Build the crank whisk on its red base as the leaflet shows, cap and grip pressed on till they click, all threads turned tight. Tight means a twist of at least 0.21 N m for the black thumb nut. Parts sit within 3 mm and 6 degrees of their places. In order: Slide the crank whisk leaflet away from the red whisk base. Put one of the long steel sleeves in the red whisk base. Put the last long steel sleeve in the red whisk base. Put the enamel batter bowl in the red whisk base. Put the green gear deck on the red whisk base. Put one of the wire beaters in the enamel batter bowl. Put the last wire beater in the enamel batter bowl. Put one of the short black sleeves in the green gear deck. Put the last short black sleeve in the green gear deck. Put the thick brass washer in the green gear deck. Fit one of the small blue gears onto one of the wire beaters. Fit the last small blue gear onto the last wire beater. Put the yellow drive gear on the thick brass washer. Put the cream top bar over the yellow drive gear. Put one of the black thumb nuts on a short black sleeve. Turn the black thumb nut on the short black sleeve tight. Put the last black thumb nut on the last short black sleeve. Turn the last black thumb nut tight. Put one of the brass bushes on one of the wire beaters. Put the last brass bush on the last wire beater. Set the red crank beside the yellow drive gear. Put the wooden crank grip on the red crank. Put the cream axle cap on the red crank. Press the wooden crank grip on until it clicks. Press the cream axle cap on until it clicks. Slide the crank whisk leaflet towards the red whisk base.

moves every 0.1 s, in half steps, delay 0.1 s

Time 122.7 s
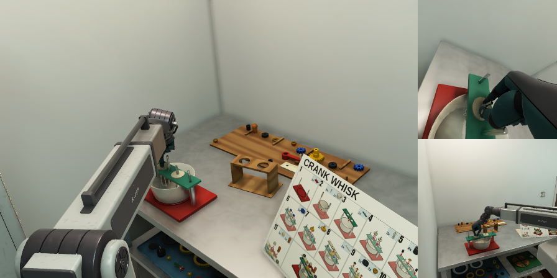C528 R437679554499600497475503597000t517543622i516562622m507533571r492528565l483531557e445627504

R502500501t501500500i500501500r500500499l501500500
R502500504t501500500r499500500l499500500
Rt500499499i500501500r499500500l499500500
R502500504t500500499i500501500m500500499r500500499l500500501
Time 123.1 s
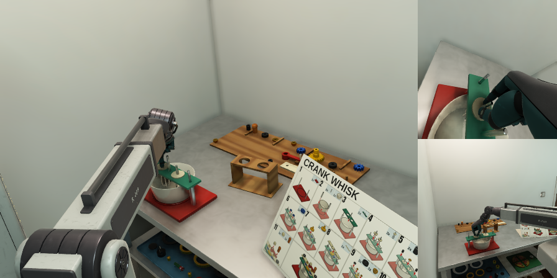C528 R437679554499600497475503597000t517541622i516563622m507534571r492528565l483531556e445627504

R502494504t500498499i499504500r501500500l501500500
R502474501t499491499i499507500m500500506r500500503l501499504
R503458500t499488499i500505500m500500507r500499506l500500509
R504450498t499490500i500502500m500501506r499502509l500499509
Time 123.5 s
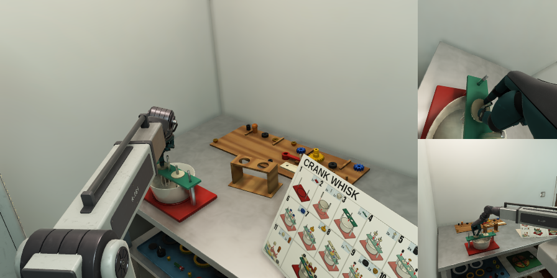C528 R437677555499600497475503597000t517538622i515566623m507534572r492528565l483531557e445625505

R504456498t499496500i500499500m500501507r500501506l500501508
R503476500i499498500m499501506r500501504
Ri500498500m499502507r500501503l500502504
Rt500500501m499501504l500502504
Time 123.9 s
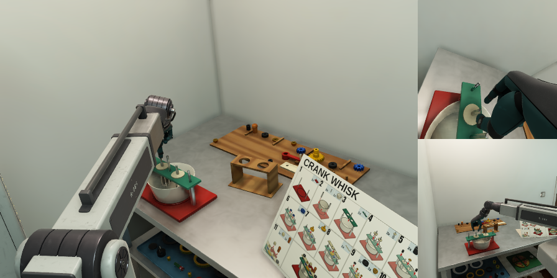C528 R437668555499600497475503597007t515529621i515568623m507534581r492529574l482531566e445618505

Ri500499500m500501503l500501502
Ri500501500m500501502r500501501l500500502
Rt500495502i500507501m500504506l500500501
Rt499482502i501520500m499515523
Rt500469501i504530498m498542535
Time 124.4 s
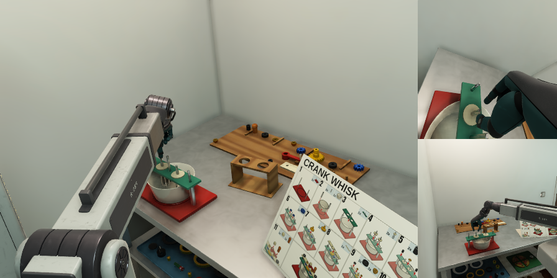C528 R437668555499600497475503597009t515528623i515568623m506537587r492531578l482532570e445618505

Rt500467499i507530496m500555532l500500501
Rt500476497m501547517
Ri505509498m502534503
hold
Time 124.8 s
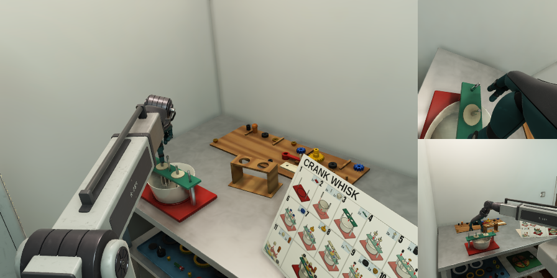C528 R437668555499600497475503597085t515494623i521601620m505588624r492531578l482532570e445618505

hold
R503478500500502500500t500503500i501498501m500499499
R504458498500504500500t500507500i500495501m500494499
R513444500500506500500t500510500i500492502m500490499
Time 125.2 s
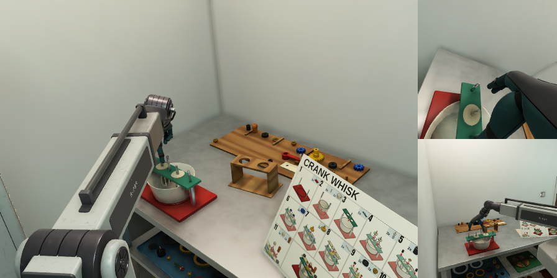C528 R437667555500600497476503597093t515490622i524603619m507604623r492531578l482532570e445617505

R526442506500510500500t500511500i500491502m500489500
R554468513500516500500t500511500i500494502m500489500
R580500519500522500500t500511500i500493502m500489500
R596518525502524501500t500510500i500492501m500489500
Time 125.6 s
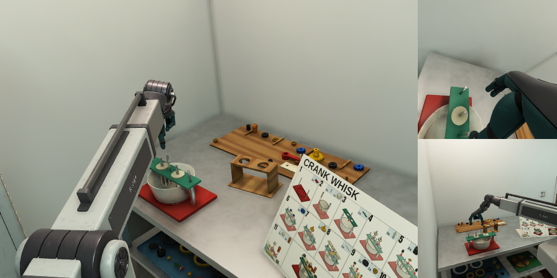C528 R442657556500600497483503599075t515503622i524593622m507591623r492531578l482532570e448609506

R601524526503524500500t500508500i500490501m500488500
R601524526501524498500t500507500i500489500m500488500
R601524526501526498500t500505500i500489500m500490500
R602526527501526498500t500505500i500490500m500495500
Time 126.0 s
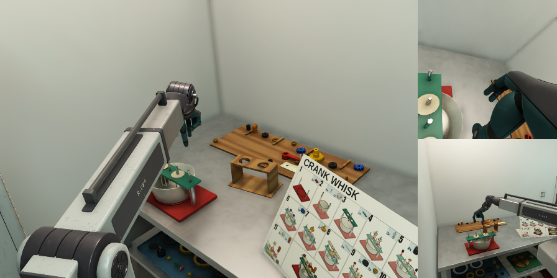C528 R463661562499600498501502600052t515513622i524583623m506577623r492531578l482532570e461613510

R603526525501526498500t500506500i500495500m500497500
R601524526501526498500t500507500i500495500
R601526526501524498500t500497500i500498500
R601526526501524498500t500503499i500494499m500496499r500500498l501500499
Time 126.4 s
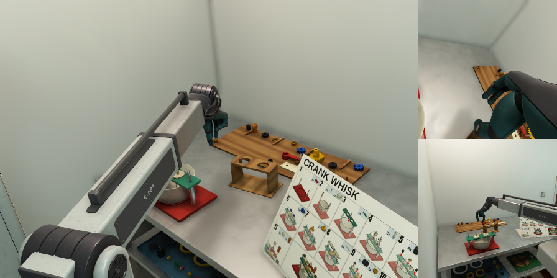C528 R484667568498600499520502598037t515520622i524574623m506571623r492531578l482532570e475617516

R602524524501526498500t500501500i500498500m500499500r499500500l500501501
R601524526501526498500t500505500
R599526527500526497500t500501500i500502500
R601526526500526497500t500507499i500497500m500498500r500500498l501500499
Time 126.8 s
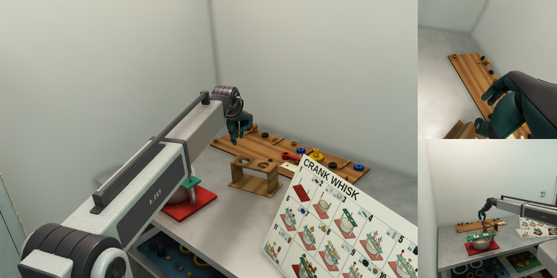C528 R505672574498600499538501593033t515522622i524570623m506569622r491531578l481532570e489622523

R599526524503524497500t500502500i500501500m500501500r501500500l501500500
R589534521503522497500i500500501
R570546519501520498500i500501500
R544558510501514498500
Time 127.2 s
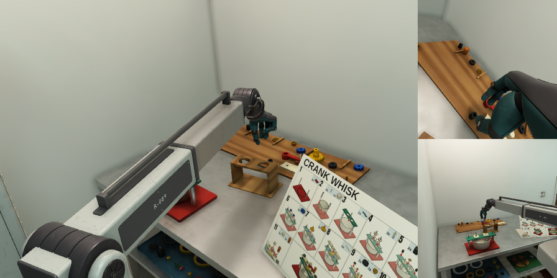C528 R525679579499600500554500584030t515525622i524570623m506570623r492531578l482532570e503627531

R519562502501508498500r499500500
R503550500500506500500
R500532500
R500516500
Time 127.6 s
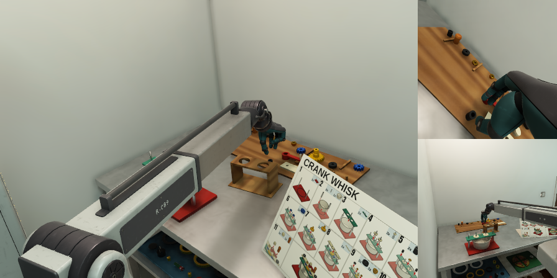C528 R531691581499600500560500580030t515525622i524570623m506571623r491531578l482532570e507638533

R501504498
hold
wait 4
R498498499
hold
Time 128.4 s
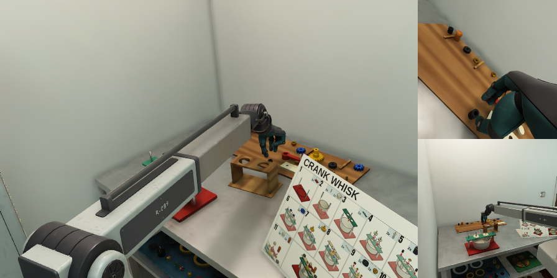C528 R531693581500600500560500580030t515525622i524570623m506571623r491531579l482532570e506640534

hold
hold
R504514498
R504528498500500497500
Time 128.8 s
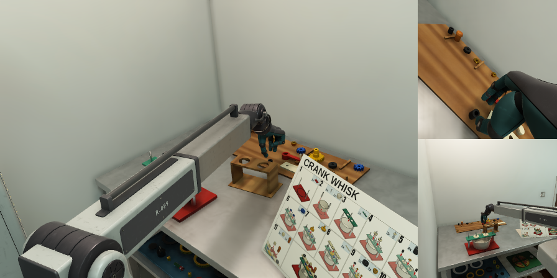C528 R531693581500600500560500580030t515525622i524570623m506571623r491531579l482532570e506640534

R501540498
R501542498500500500500
R503532500
R501518498
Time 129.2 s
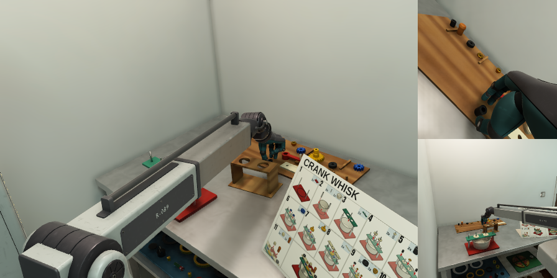C528 R531701581501600500560500580030t515525622i524570623m506571623r491531579l482532570e506646534

R501508498
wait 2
R501498498
Rt500502500i500499500m500499500
Rt500505500i500495500m500496500
hold
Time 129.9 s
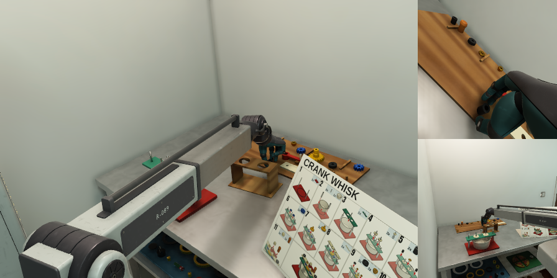C528 R531703580500600500560500580030t515525622i524570623m506570623r491531579l482532570e506649534

Rt500504500i500495500m500496500
Rt500504500i500495500m500496500
Rt500504500i500495499m500496500
Rt500504500i500495499m500496500
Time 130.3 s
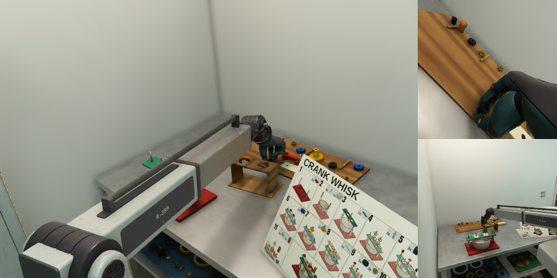C528 R531703581500600500560500580020t515530622i524564623m506566623r491531579l482532570e506649534

Rt500504500m500495500
Rt500504500i500499500
Rt500499500m500495500
Rm500501500
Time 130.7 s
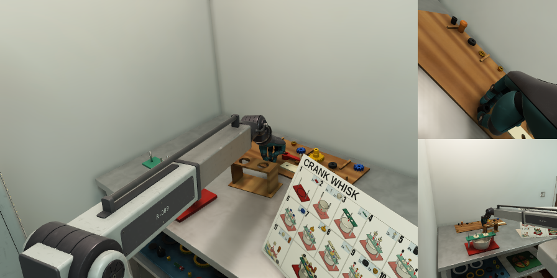C528 R531703581500600500560500580012t515534622i524560622m507561623r491531579l482532570e506649534

Ri500498500
hold
Ri500498500
Ri500496499
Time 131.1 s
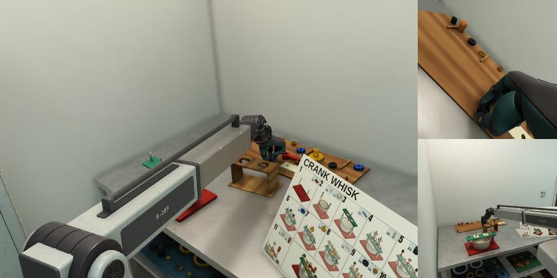C528 R531703581500600500560500580014t515532622i524559622m507562623r491531579l482532570e506649534

Ri500495499
Rt500503499i500499499m500498499
Rt501509498i499499500m500496499r500499497l501500499
Rt501510497r500499496l501499496
